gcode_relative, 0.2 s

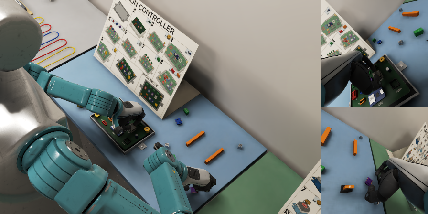R 398 -304 821, 2 -2 -100, 80 -60 3, 22, tips 17 21 107, 17 73 108, 6 43 74. L 397 4 827, -2 1 -100, -100 -2 2, 4, tips 18 -32 107, 19 -58 108, 7 -45 63. Base. Camera -57 -648 1917, 42 47 -78, 76 -65 1

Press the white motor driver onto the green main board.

T1 G91 G1 X0.0 Y0.0 Z0.0 A0.0 B0.0 C0.0 S22.4
T2 G91 G1 X0.2 Y0.1 Z1.0 A0.0 B0.0 C0.0 S0.0
